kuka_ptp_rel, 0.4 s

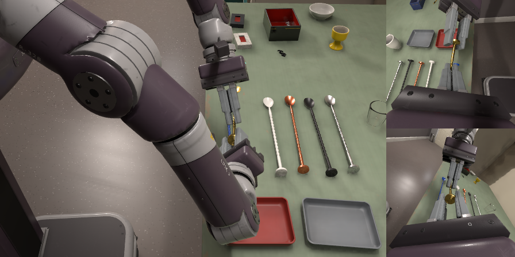R joints 23 76 30 46 -109 -82 162, 517 -156 125, 17 95 -27, 73 6 68, 24. L joints -15 55 37 61 89 40 14, 524 -86 118, 16 -71 -69, -95 8 -30, 6. Torso joints 876. Camera 405 -674 665, 4 72 -70, 100 -6 0

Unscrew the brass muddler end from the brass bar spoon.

R: PTP_REL {A1 0.03, A2 0.13, A3 -0.15, A4 -0.10, A5 0.10, A6 -0.21, A7 0.18}
R: GRIP(0.4)
L: PTP_REL {A1 0.04, A2 0.19, A3 -0.18, A4 -0.10, A5 -0.25, A6 0.09, A7 0.24}
L: GRIP(24.4)
